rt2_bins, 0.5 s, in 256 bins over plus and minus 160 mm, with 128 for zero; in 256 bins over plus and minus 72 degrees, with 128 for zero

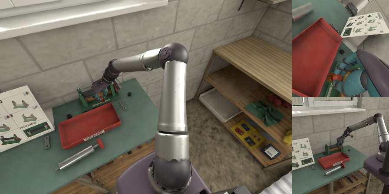R 607 101 142, 15 5 -99, 1 100 5, 10, tips 15 33 124, 23 58 125, 7 60 125, -10 43 56, -22 42 51. Base. Camera 10 117 803, 55 -30 -78, -47 -88 0

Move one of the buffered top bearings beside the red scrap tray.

0 68 69 82 129 128 127 255 128 128 128 128 128 128 128 128 128 128 128 128 128 128 128 128 128 128
